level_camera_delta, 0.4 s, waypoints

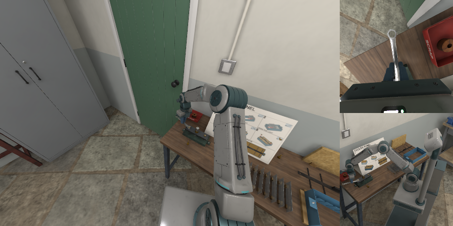R 104 641 607, -1 100 -1, 84 2 55, 13. Base. Camera 711, 0 67 74, 100 0 0

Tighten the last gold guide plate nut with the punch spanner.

R537500513500559498487 B500500500
